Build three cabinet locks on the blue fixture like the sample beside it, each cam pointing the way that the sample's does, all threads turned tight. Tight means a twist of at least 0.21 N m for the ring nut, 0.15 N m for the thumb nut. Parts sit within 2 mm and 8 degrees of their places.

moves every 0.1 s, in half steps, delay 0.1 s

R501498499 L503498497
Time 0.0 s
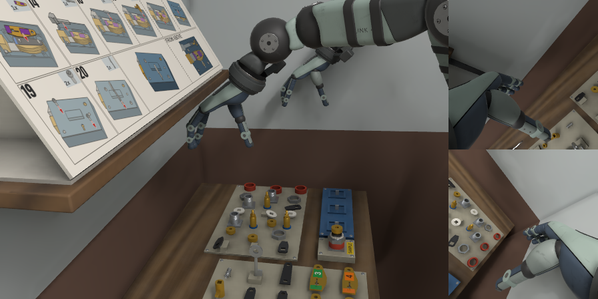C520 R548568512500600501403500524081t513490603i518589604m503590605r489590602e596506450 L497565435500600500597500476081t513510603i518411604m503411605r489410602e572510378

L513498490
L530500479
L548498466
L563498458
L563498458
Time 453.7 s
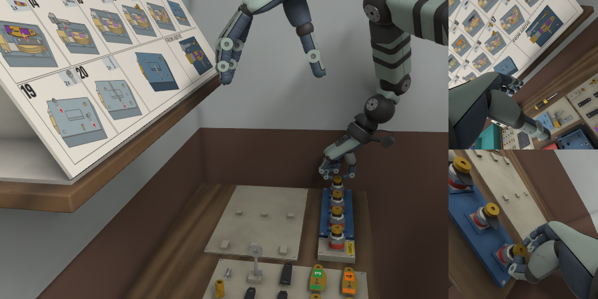C520 R566616500500600500400500503010t514524590i514555592m505536562r491534555e583511479 L514523369500600500600500492081t513510603i518411604m503411605r489410602e590460319

R503498497500588500500t501506498i501493497m500500497
R504498496500588500500t501507498i501492497m500500497r500500498
R503500494501584499500t501509497i501490496r500500498
R503500494501582499500t502510496i502489495m500500497r500500498
R503500494500580500500r500500498
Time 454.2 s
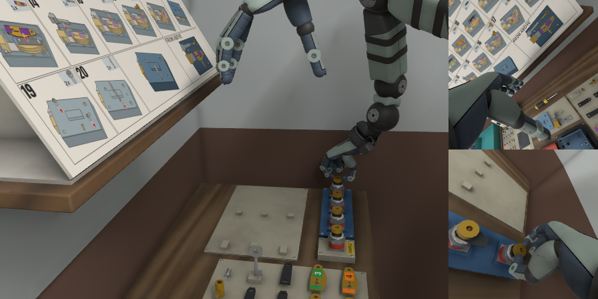C520 R566617500500600499426501567009t513524590i515554591m505536558r491534552e577504471 L514522369500600500600500492081t513510603i518411604m503411605r489410602e590460319

R503500497500580500500t503513495i503486494m500500497r500501498
R503500497501584499500t503512495i502487495r500501498
R501500496503590500500r500501498
R500500494503598500500t503510496i499488495m500501499r500501498
R500500497501602499500t504509496i500490495m500501499
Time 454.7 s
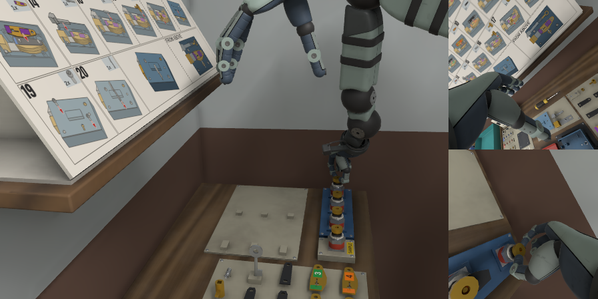C520 R567617500500600499494501600008t513524590i517553592m505536554r491535549e567502459 L514523369500600500600500492081t513510603i518411604m503411605r489410602e590460319

R500500497501604499500t503508497i500491496r500501499
R501500496501606499500t503506498i501493497m500501499
R501500496500606500500t502505498i501494497
R501500496500606500500t501505498i501495498
R500500497500606500500t501504498
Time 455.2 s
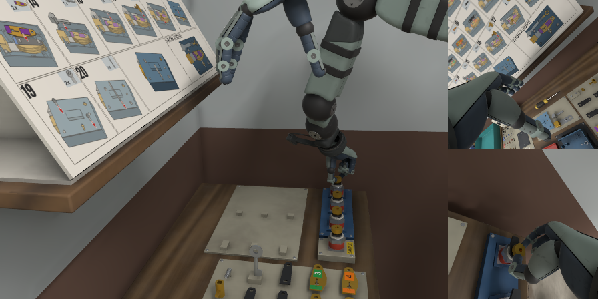C520 R566617499500600500572500569009t515524590i515553592m505538553r491536547e565508460 L514523369500600500600500492081t513510603i518411604m503411605r489410602e590460319

R501500499500604500500
R501500499500604500500
R501500499500598500500t500503499i500496499
R503500500500564500500t500501500i500499500
R503498500500520500500t500499500i500501500
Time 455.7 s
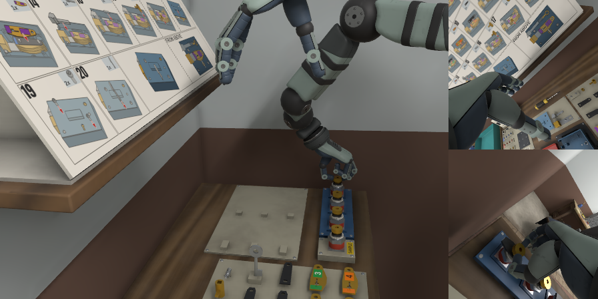C520 R566617499500600500598500480009t515524590i515553592m505538553r491536547e571519470 L514523369500600500600500492081t513510603i518411604m503411605r489410602e590460319

R504498499500464500500
R504498499500418500500t501499500
R503498497500398500500t500498500i500501500
R503498497500396500500t500496500i500503499
R504498499500398500500t499495500i499504500
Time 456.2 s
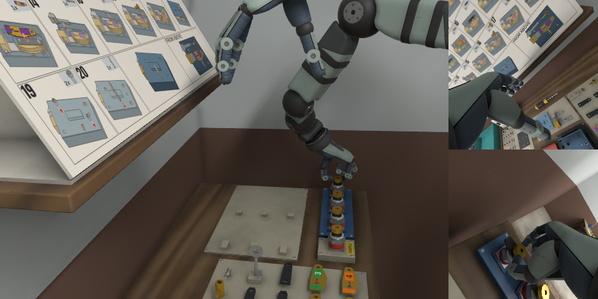C520 R566617499500600500599500511012t515522590i515555592m505538553r491536547e568514466 L514523369500600500600500492081t513510603i518411604m503411605r489410602e590460319

R504498501500398500500t500497500i500504500m500499503r500499502e483464460
R501498501500396500500t500499500i500503500m500499506r500498505
R500498500499398501500t500501500m500498506r500498506
R500496500499398501500m500499506r500499505
R501498501501398501500m500500504r500500504
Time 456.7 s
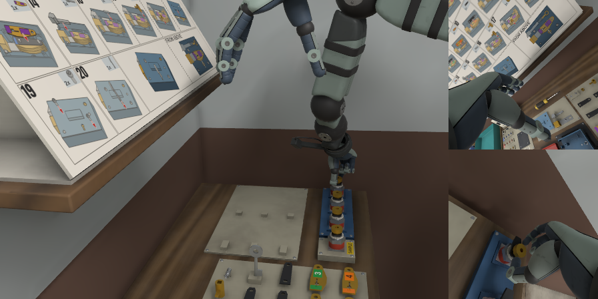C520 R567617500501600499547500588017t514518590i514560591m505537558r491534551e564505457 L514523369500600500600500492081t513510603i518411604m503411605r489410602e590460319

R500498500501402501500
R500498500499410501500m500500502
R500498500499418501500m500500501
R500498500501422501500
R500498500501422501500
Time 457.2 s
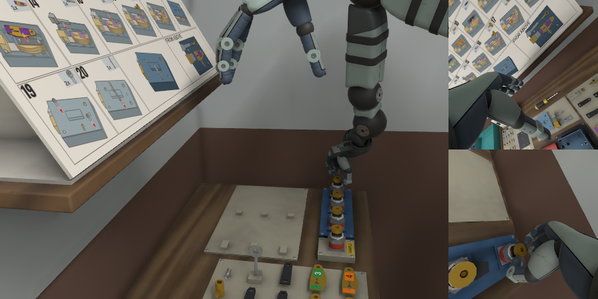C520 R567617500501600499462501592017t514519590i514560591m505536562r491534555e571501464 L514523369500600500600500492081t513510603i518411604m503411605r489410602e590460319

R500498500499420501500
R497496500499416501500
R497498500499410501500t500503500i500497500
R499498499499402501500t500505500i500495500
R500498497500418503500
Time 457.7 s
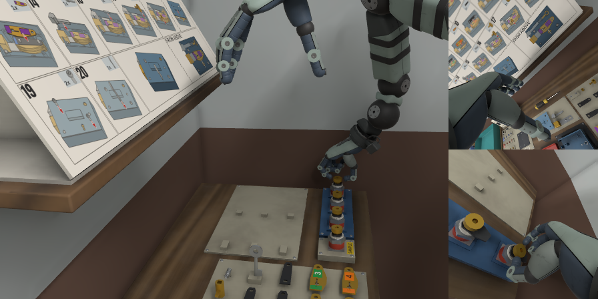C520 R566617500501600500408501540016t514520590i514559591m505536562r491534555e581507476 L514523369500600500600500492081t513510603i518411604m503411605r489410602e590460319

R501498496500458503500i500496500
hold
R501496496500500500500t500501500i500501500
Rt500500499i501497499
R501500499500524500500t501507496i502490495m500500498r500500498
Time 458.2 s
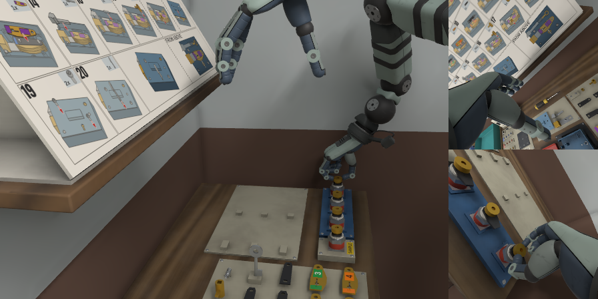C520 R566617500500600500400500503010t514524591i514555592m505536562r491534555e584511479 L514523369500600500600500492081t513510603i518411604m503411605r489410602e590460319

R501500499500564500500t501513494i503484492m500500497
R503500497501588499500t502515493i503485492r500500498
R503498494501588499500m500500497r500500498
R503500494501584499500t502515494i503486493m500500497r500500498
R503502497500580500500t501513495r500500498
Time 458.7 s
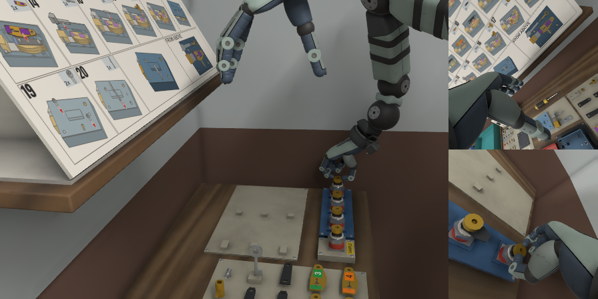C520 R566617500500600500417500556008t515525590i515553591m505536559r491534553e579505473 L514522369500600500600500492081t513510603i518411604m503411605r489410602e590460319

R503502494500578500500t501511495i502488494m500500497r500500498
R503502494500582500500t501509496i499489495r500500498
R501502496501586499500i498490495m500500498r500501498
R500500497501590499500t502508497i499490496m500500498r500501498
R501500496501596499500t501507497i500491496r500501498
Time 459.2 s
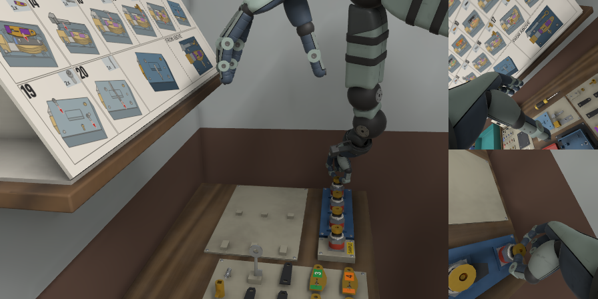C520 R567617500500600499479501598008t514525590i516554591m505537555r491534550e569502461 L514523369500600500600500492081t513510603i518411604m503411605r489410602e590460319

R501500496501602499500m500501498r500501498
R501500496501606499500t501506498i501492497
R501500496500606500500t501505498i501493497r500501499
R501500496500604500500i501494497
R501500496500602500500t500504498
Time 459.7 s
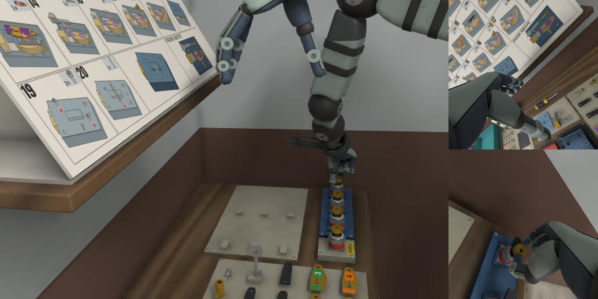C520 R566617500500600500567500574009t515525590i515553592m505537553r491536547e565507459 L514523369500600500600500492081t513510603i518411604m503411605r489410602e590460319

R500500497500604500500t500504499i501495498
R500500497500604500500t500503499
R500500497500602500500
R501500499500594500500i500496498
R501498499500558500500t500501500i500499500
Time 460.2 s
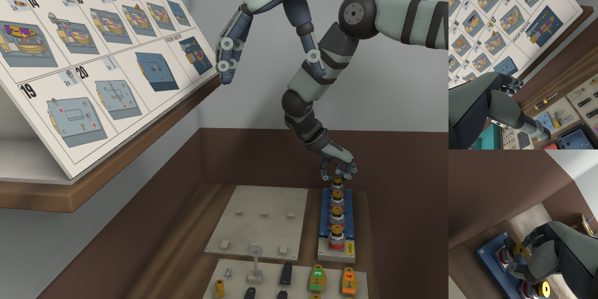C520 R566617499500600500599500486009t515525590i515553592m505538553r491536547e569517468 L514523369500600500600500492081t513510603i518411604m503411605r489410602e590460319

R503498497500512500500t500499500i500501500
R503500497500456500500
R504498499500414500500t500499500i500501500
R504496499500398500500t500498500i500501500
R504498499500396500500t500496501i500504500
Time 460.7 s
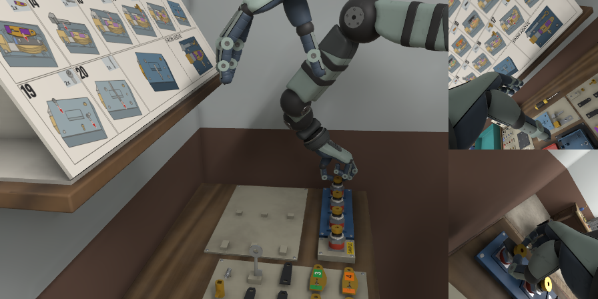C520 R566617499500600500600500493011t515523590i515555592m505538553r491536547e569517468 L514523369500600500600500492081t513510603i518411604m503411605r489410602e590460319

R504498499500396500500t499494501i499505500e479460459
R503498500500396500500t499496500
R503498500499398501500t500499500m500499504r500499504
R501498501499398501500m500500505
R500498500501398501500t500501500m500501506r500499504
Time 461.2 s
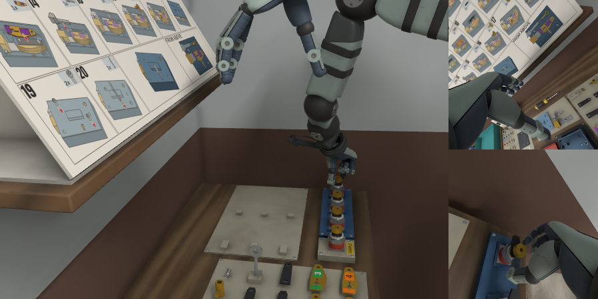C520 R567617500500600499561500579018t514518591i514560592m505537553r491536547e565506458 L514523369500600500600500492081t513510603i518411604m503411605r489410602e590459319

R500498500501398501500m500500505r500499504
R500496500500404500500m500500504r500499504
R500498500499410501500m500499503r500499504
R500500500499416501500
R501498501501422501500
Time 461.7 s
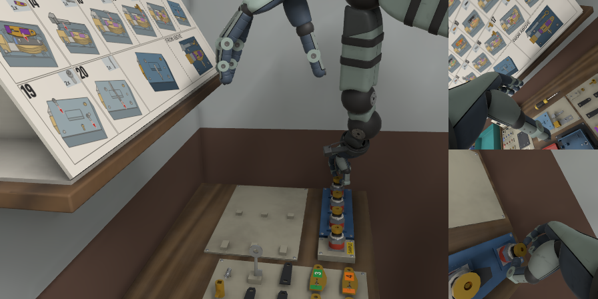C520 R567617500501600499475501597018t514519591i514560592m505537561r491534554e569502462 L514523369500600500600500492081t513510603i518411604m503411605r489410602e590459319

R500496500501424501500m500500501
R497496500499420501500
R497498500499414501500i500499500
R499498499499408501500t501504500i501496500
R499498499499402501500t501505500i501494500
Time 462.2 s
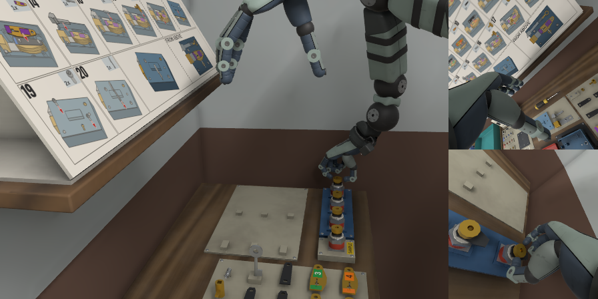C520 R566617500501600500415501553017t514519591i514560592m505537562r491534555e580505474 L514523369500600500600500492081t513510603i518411604m503411605r489410602e590459319

R500498497500424503500
R501498496500464503500i500496500
hold
Rt499498500i500499499
R503498497500500500500t500504497i502492496m500500499r500500499
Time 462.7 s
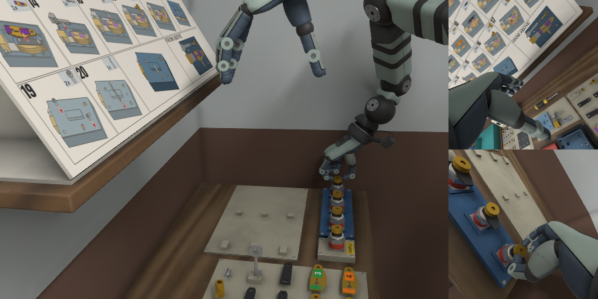C520 R566617500500600500400500503010t515523591i514554592m505537562r491534555e584511479 L514523369500600500600500492081t513510603i518411604m503411605r489410602e590459319

Rt501511495i503487493m500500497r500500497
Rt501515493i503485491
R501498499t501514494i502487492m500500497
Ri501486493m500500497r500500498
Rt501511495i501488494r500500498
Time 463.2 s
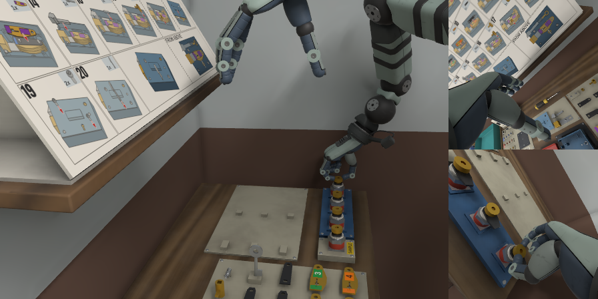C520 R566617500500600500400500503009t514524590i516552591m505537559r491534553e584511479 L514523369500600500600500492081t513510603i518411604m503411605r489410602e590459319

Rt502510496i502489495m500500497r500500498
Rt502508497i502491496r500500498
Rt501506498i501492497m500500497r500501498
Rt501504498i501494497r500501498
Rt500503498i500495498m500500498r500501498
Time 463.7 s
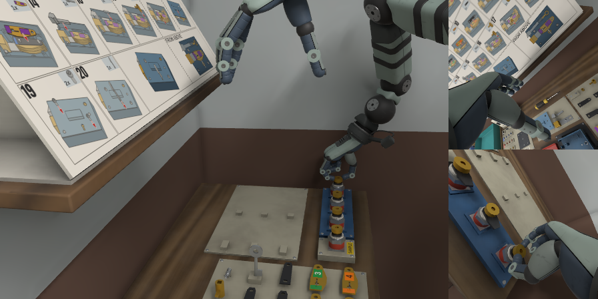C520 R566617500500600500400500503009t515524590i515553592m505537555r491534550e584511479 L514523369500600500600500492081t513510603i518411604m503411605r489410602e590459319

Rt500502499m500501499
R501500499500508500500t500501499i500497499m500501500
R501500499500544500500m500500502r500500501
R503500497501580499500m500499503r500500502
R504500496501590499500r500500503
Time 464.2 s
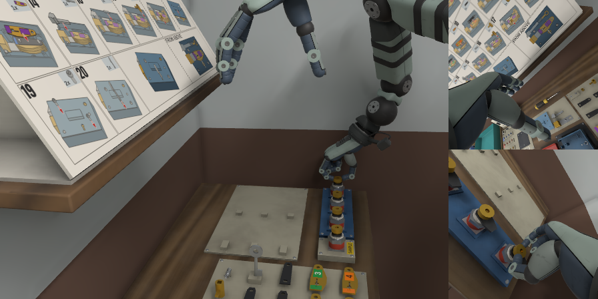C520 R566617500500600500403500526009t515524590i515553592m505537555r491535548e583509478 L514523369500600500600500492081t513510603i518411604m503411605r489410602e590459319

R504500496500584500500i501496498r500500502
R504502496500580500500t500502499
R503502497500580500500i501495498m500501499r500500499
R503500497501580499500t501504499i501494498r500500498
R503500497501582499500t501505498i501492497m500500498
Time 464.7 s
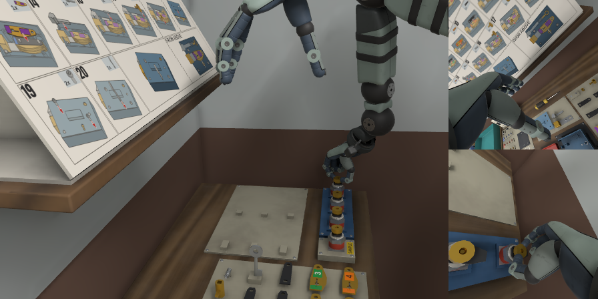C520 R566617500500600499450500587009t514524590i515553591m505537556r491535550e574502468 L514523369500600500600500492081t513510603i518411604m503411605r489410602e590459319

R503500497501586499500m500500498r500501498
R501500496500594500500m500500498r500501498
R501500496500600500500t500504498i501493497
R503500497501604499500t500503499m500501499
R501500496501606499500i501494498
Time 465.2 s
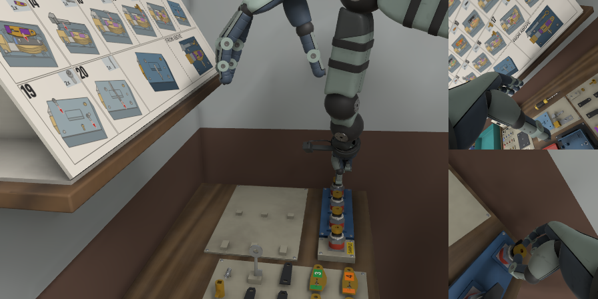C520 R566617500500600500533500594009t514524590i515553592m505537554r491536547e566504459 L514523369500600500600500492081t513510603i518411604m503411605r489410602e590459319

R501500496500604500500
R501500496500604500500t501502499i501495498
R501500496500604500500m500499501r500500501
R501500496500602500500t501501499i501496498r500499501
R500500497500602500500t500501500m500499502r500499502
